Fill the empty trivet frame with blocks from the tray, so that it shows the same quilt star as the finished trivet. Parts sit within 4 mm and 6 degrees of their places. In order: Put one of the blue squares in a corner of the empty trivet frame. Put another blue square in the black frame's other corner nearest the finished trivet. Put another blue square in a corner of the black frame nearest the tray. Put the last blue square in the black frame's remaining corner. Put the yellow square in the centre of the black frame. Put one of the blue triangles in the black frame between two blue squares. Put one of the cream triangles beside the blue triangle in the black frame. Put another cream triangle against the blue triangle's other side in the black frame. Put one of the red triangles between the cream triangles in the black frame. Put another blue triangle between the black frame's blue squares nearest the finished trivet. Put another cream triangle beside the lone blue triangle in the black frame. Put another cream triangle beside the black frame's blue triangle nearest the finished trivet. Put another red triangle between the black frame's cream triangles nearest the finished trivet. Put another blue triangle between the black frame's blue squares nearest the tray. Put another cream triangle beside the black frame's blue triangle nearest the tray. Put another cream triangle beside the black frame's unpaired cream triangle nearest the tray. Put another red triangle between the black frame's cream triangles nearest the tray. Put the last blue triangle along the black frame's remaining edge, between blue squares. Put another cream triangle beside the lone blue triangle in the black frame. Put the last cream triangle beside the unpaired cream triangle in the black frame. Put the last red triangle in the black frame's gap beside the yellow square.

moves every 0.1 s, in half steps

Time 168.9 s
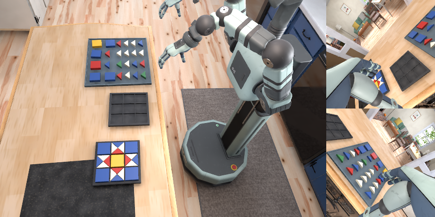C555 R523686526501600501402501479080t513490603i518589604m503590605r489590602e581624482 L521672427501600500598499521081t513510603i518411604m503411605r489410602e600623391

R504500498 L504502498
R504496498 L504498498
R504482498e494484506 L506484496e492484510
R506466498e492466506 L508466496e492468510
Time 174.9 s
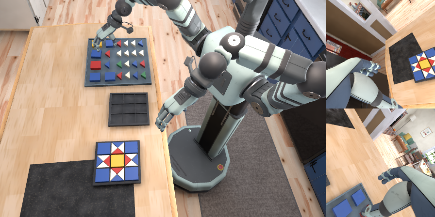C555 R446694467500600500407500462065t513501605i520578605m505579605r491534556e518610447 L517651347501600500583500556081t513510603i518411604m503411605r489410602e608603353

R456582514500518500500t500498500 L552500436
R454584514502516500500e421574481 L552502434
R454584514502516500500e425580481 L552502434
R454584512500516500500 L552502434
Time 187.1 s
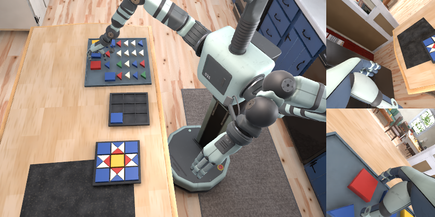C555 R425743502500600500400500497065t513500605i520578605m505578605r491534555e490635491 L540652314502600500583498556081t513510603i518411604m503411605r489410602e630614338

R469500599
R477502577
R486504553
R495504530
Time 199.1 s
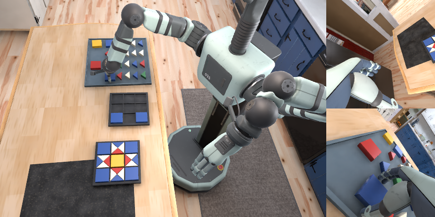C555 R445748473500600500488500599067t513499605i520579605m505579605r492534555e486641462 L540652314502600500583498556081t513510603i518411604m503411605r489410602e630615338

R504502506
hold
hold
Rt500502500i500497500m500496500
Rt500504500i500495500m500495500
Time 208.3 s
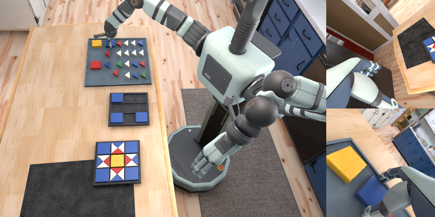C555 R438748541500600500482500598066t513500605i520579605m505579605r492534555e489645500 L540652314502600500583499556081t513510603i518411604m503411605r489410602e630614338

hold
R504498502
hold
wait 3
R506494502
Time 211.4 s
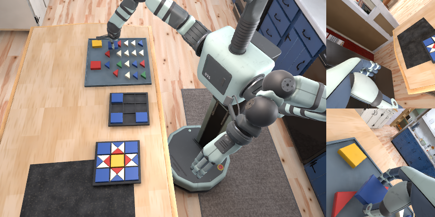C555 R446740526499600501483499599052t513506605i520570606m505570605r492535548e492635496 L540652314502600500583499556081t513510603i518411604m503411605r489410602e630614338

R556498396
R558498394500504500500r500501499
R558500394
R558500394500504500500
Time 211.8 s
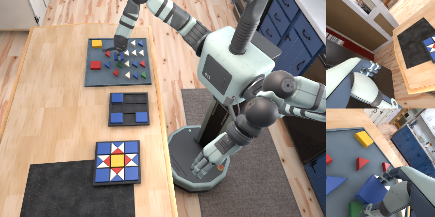C555 R455740505499600500485499599052t513506605i520570606m505570605r492535548e492630486 L540652314502600500583499556081t513510603i518411604m503411605r489410602e630614338

R558500394
R558500392500504498500
R558502394500504498500e489516406
R558502394500504500500e493518406
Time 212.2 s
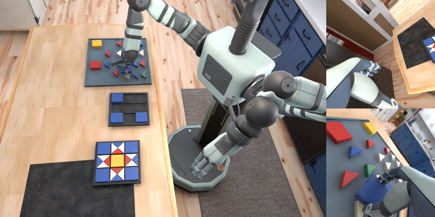C555 R468740479499600501488499599052t513506605i520570606m505570605r492536547e491629471 L540652314502600500583498556081t513510603i518411604m503411605r489410602e630614338

R558500394
R558500392500504500500
R558502394
R556502394498504498500
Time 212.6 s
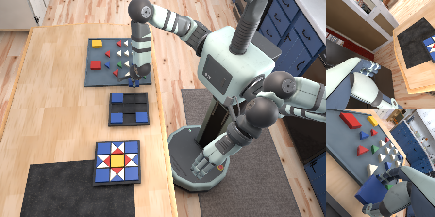C555 R479739459499600501490499599052t513506605i520570606m505570605r492536547e494630454 L540652314502600500583498556081t513510603i518411604m503411605r489410602e630614338

R553504404
R545504418500502500500
R534506439500502500500
R523510465
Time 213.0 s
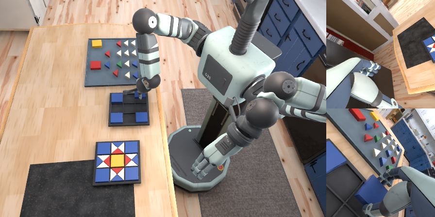C555 R487740440499600501492499600052t513506605i520570606m505570605r492536547e498632441 L540652314502600500583498556081t513510603i518411604m503411605r489410602e630614338

R513510486
R506508498
hold
hold
R502502506
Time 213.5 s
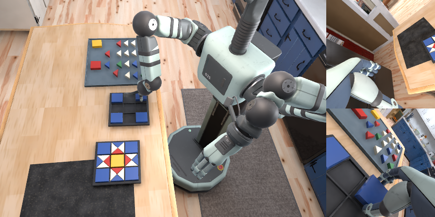C555 R489741438500600500492500600052t513506605i520570606m505570605r492536547e498633439 L540652314502600500583498556081t513510603i518411604m503411605r489410602e630614338

hold
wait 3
R504504506
R504504508
hold
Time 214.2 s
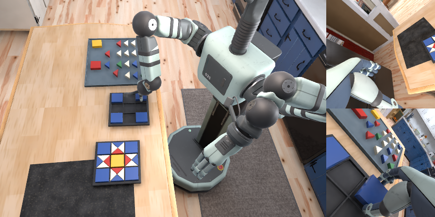C555 R489742438500600500492500600052t513506605i520570606m505570605r492536547e498633439 L540652314502600500583498556081t513510603i518411604m503411605r489410602e630614338

R502502506
hold
hold
R504506504498502502500
R504510506498502504500
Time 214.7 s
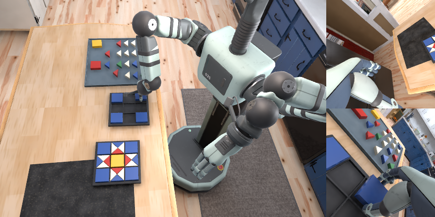C555 R488742438499600500492500600052t513506605i520570606m505570605r492536547e498633440 L540652314502600500583498556081t513510603i518411604m503411605r489410602e630614338

R504514506
R504516506
R504516504
R504514504
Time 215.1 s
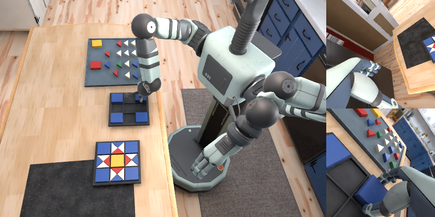C555 R488745438498600500493500600052t513506605i520570606m505570605r492536547e497636439 L540652314502600500583498556081t513510603i518411604m503411605r489410602e630614338

R504512504
R504512504
R504510504498500500500
hold
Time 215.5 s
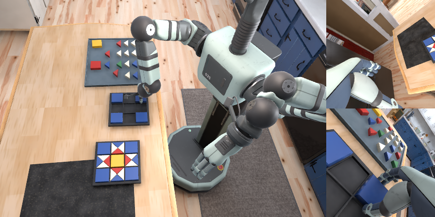C555 R489747438498600500493500600052t513506605i520570606m505570605r492536547e497637438 L540652314502600500583498556081t513510603i518411604m503411605r489410602e630614338

hold
R502504504t501506500i500497500m500497500
Rt500502500i500499500m500499500
Rt500499500i500501500m500501500
hold
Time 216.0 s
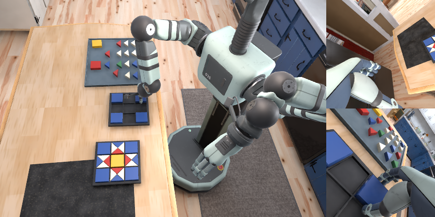C555 R488747438498600499492501600053t513504605i520571606m505570605r492536547e497637438 L540652314502600500583498556081t513510603i518411604m503411605r489410602e630614338

Ri500501500m500502500
Rt500499500i500502500
Rt500497500i500505500m500504500
Rt500494500i500509500m500509501r500499503
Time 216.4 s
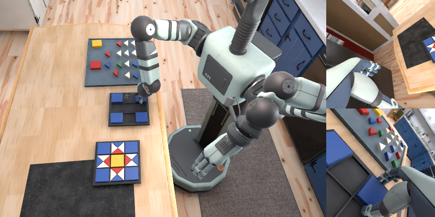C555 R488747438498600499492501600057t513503605i520573606m505572604r492536547e497637438 L540652314502600500583498556081t513510603i518411604m503411605r489410602e630614338

Rt500496500i500509500m500510501r500499504
Rt500499500m500510501r500498505
Ri500500499r500499505
R504498504i500498500m500501500
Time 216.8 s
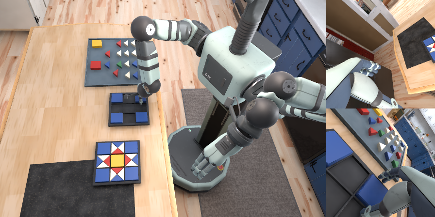C555 R488747438498600499492501600070t513499605i520581605m505583605r492534553e496637438 L540652314502600500583498556081t513510603i518411604m503411605r489410602e630614338

R504490504m500497500
R504484506m500496500r500500501
R502482508
R495484516
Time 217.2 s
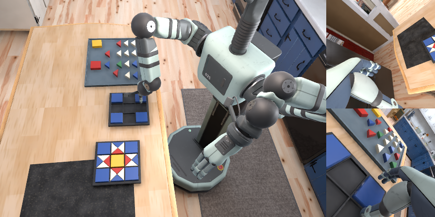C555 R488744439498600499492501600067t513500605i520579606m505580605r492534555e497634440 L540652314502600500583498556081t513510603i518411604m503411605r489410602e630614338

R485488531
R468496555
R453500576502498500500
R439502594502496500500
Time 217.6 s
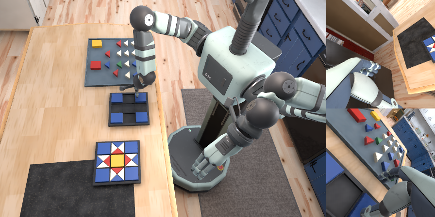C555 R482742448498600499492501600067t513500605i520579606m505579605r492534555e495632447 L540652314502600500583498556081t513510603i518411604m503411605r489410602e630614338

R432500604500496500500
R430500609500496500500e474516557
R428500609e476522555
R428502611502496502500
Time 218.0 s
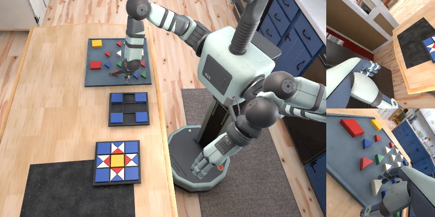C555 R467742470499600499489501599067t513500605i520579606m505579605r492534555e491631463 L540652314502600500583498556081t513510603i518411604m503411605r489410602e630615338

R428500609502494502500
R430498609
R428498609500496500500
R430498609500496500500
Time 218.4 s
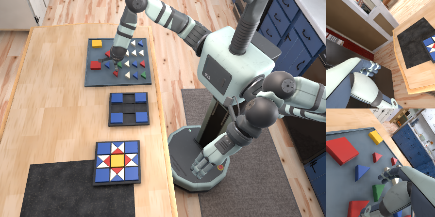C555 R451742492499600499486501599067t513500605i520579606m505579605r492534555e489633477 L540652314502600500583498556081t513510603i518411604m503411605r489410602e630615338

R430498609502496500500
R430498609502496500500
R432498606502496500500
R432496606502494502500
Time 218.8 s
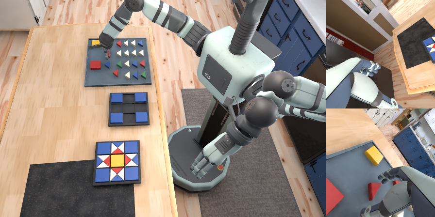C555 R435742515501600499484501599067t513500605i520579606m505579605r492534555e487640486 L540652314502600500583498556081t513510603i518411604m503411605r489410602e630615338

R436494604
R441496596502496502500
R453498578
R470500555500498500500
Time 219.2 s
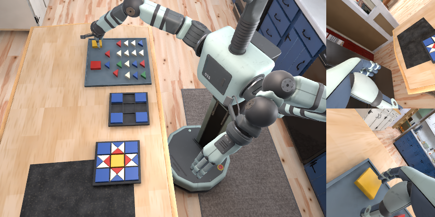C555 R423743532500600500481500598067t513500605i520579606m505579605r492534555e484651491 L540652314502600500583498556081t513510603i518411604m503411605r489410602e630615338

R483500535
R497500516
R506498506
hold
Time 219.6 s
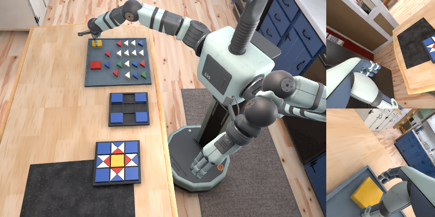C555 R418744539501600499481501598067t513500605i520579606m505579605r492534555e483656492 L540652314502600500583498556081t513510603i518411604m503411605r489410602e630615338

hold
hold
R508500502502500502500
R510508502
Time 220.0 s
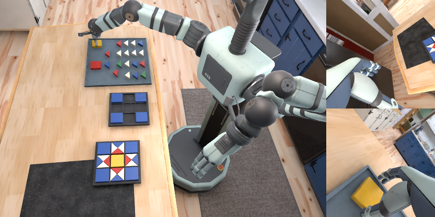C555 R418745539500600500481500598067t513500605i520579606m505579605r492534555e483657492 L540652314502600500583498556081t513510603i518411604m503411605r489410602e630615338

R510512502502500502500
R510510502
R508508502
R508504502
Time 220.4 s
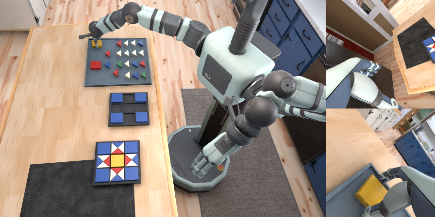C555 R418748539500600500481499598067t513500605i520579606m505579605r492534555e483659492 L540652314502600500583498556081t513510603i518411604m503411605r489410602e630615338

R510500504
R510496504
hold
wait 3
R508492498
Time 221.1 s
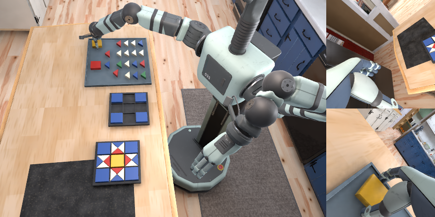C555 R419748539500600500481499598067t513500605i520579606m505579605r492534555e483660492 L540652314502600500583498556081t513510603i518411604m503411605r489410602e630615338

R508490498
hold
hold
R510494502t500499500i500501500
Rt500503500i500497500m500496500
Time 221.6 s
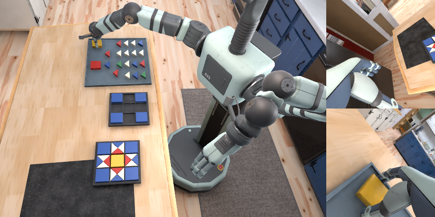C555 R419748538500600500481499598067t513499605i520579606m505579605r492534555e483659492 L540652314502600500583498556081t513510603i518411604m503411605r489410602e630615338

Rt500504500i500496500m500495500
Rm500495500
Rt500504500i500496500m500495500
Rt500504500i500496500m500495500
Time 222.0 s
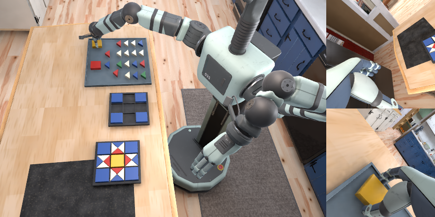C555 R419748538500600501481499598057t513504605i520574606m505573606r492534555e483659492 L540652314502600500583498556081t513510603i518411604m503411605r489410602e630615338

Rt500504500i500496500m500495500
Rt500501500i500496500m500498500
Rt500499500i500496500m500500499
Rt499500500i500501500m500499500
Rt500506500i500499500m500497500
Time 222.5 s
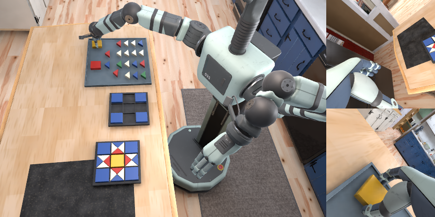C555 R419748538500600500481499598054t513504605i520571606m505571605r492534555e483659492 L540652314502600500583498556081t513510603i518411604m503411605r489410602e630615338

Rt500511500i499498500m500495500r500500498
Ri499496500
R508490502i500495500m500495499r500500497
R508484504
R508474502r500500498
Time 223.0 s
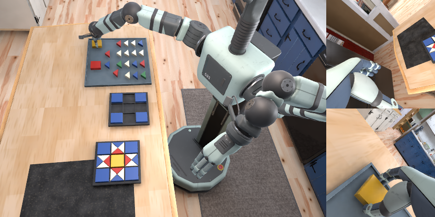C555 R419747538500600500481499598052t513506605i520571606m505570605r492534552e483658492 L540652314502600500583498556081t513510603i518411604m503411605r489410602e630615338

R510466502r500500498
R514464494500496502500
R517466483502492502500t501509500r500500498
R527474461502484500500
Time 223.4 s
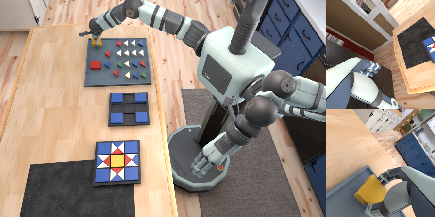C555 R419742536499600500478499597052t513506605i520571606m505570605r492534550e484651492 L540652314502600500583498556081t513510603i518411604m503411605r489410602e630615338

R538484439500478500500r500501498
R547492416500470500500
R553496402502464500500
R556498392500460500500
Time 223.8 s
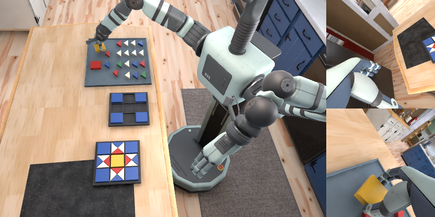C555 R427740519499600501458499591052t513506605i520571606m505570605r492535548e488638489 L540652314502600500583498556081t513510603i518411604m503411605r489410602e630615338

R558498388500460500500r500501499
R560498390500460500500
R558500392500460500500
R558500390500460500500
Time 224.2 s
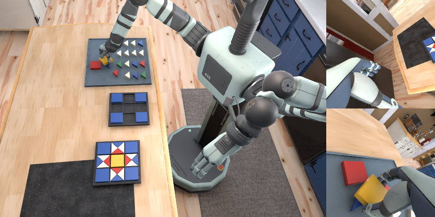C555 R438740498499600500436499577052t513506605i520571606m505570605r492535547e492629481 L540652314502600500583498556081t513510603i518411604m503411605r489410602e630615338

R558502390500460498500
R558500392500460498500
R558500392498458500500
R556502392498458500500
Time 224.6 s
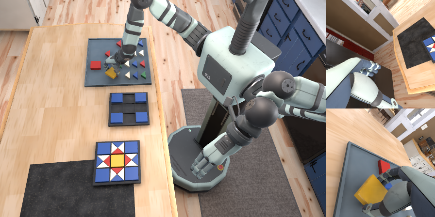C555 R451740471499600500414500551052t513506605i520571606m505570605r492536547e494625469 L540652314502600500583498556081t513510603i518411604m503411605r489410602e630615338

R556502392500460500500
R558502390500460500500
R558502390500460500500
R556502392500460500500
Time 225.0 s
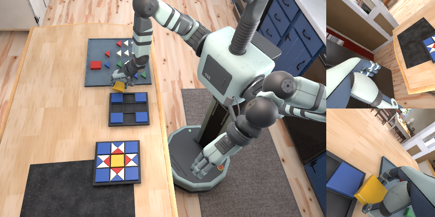C555 R462740447500600500403500523052t513506605i520571606m505570605r492536547e498624453 L540652314502600500583498556081t513510603i518411604m503411605r489410602e630615338

R554502394500462500500
R551502406500466500500
R545504420500470500500
R532508443498478500500
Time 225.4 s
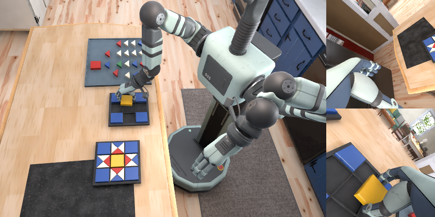C555 R472740426500600500400500497052t513506605i520571606m505570605r492536547e505624440 L540652314502600500583498556081t513510603i518411604m503411605r489410602e630615338

R519510467498488498500
R510508488498494498500
R506506498
hold
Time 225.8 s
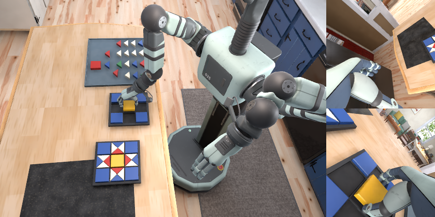C555 R474741421501600499400501491052t513506605i520571606m505570605r492536547e506625437 L540652314502600500583498556081t513510603i518411604m503411605r489410602e630615338

hold
R504504504
R502508506500500502500
R500512508502498502500
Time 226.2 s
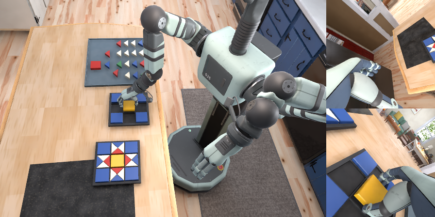C555 R474742422500600499400500490052t513506605i520571606m505570605r492536547e506626437 L540652314502600500583498556081t513510603i518411604m503411605r489410602e630615338

R502514506
R504516504
R504516502
R504516502
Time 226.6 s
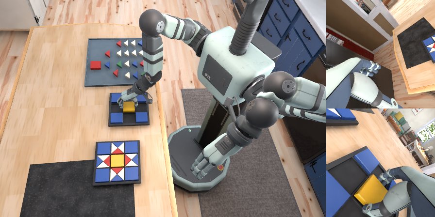C555 R474745422500600500401500490052t513506605i520571606m505570605r492536547e504628436 L540652314502600500583498556081t513510603i518411604m503411605r489410602e630615338

R504514504
R504512504
hold
hold
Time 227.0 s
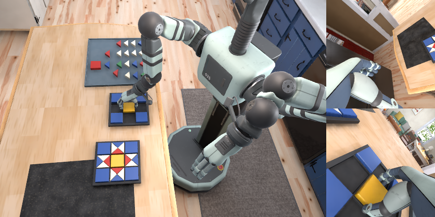C555 R474747422500600500401500490052t513506605i520571606m505570605r492536547e504630435 L540652314502600500583498556081t513510603i518411604m503411605r489410602e630615338

hold
hold
R504504504
R504506506
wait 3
Rt500505500i500498500m500498500
Rt500499500i500499500m500499500
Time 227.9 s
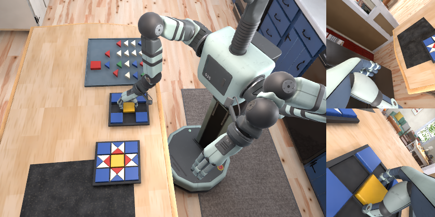C555 R474747422500600500401500489052t513506605i520571606m506570605r492536547e503631435 L540652314502600500583498556081t513510603i518411604m503411605r489410602e630615338

Ri500501500m500501500
hold
Rt500499500i500502500m500502500
Ri500502500m500502500
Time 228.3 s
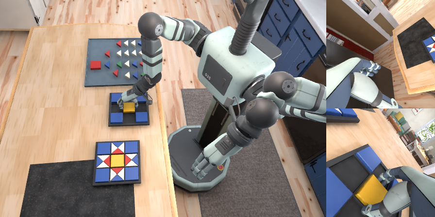C555 R474747422500600500401500490055t513504605i520572606m506571605r492536547e503631435 L540652314502600500583498556081t513510603i518411604m503411605r489410602e630615338

Rt500495500i500506500m500505500
Ri500506500m500507500r500499504
Rt500497500r500498505
Rr500498505
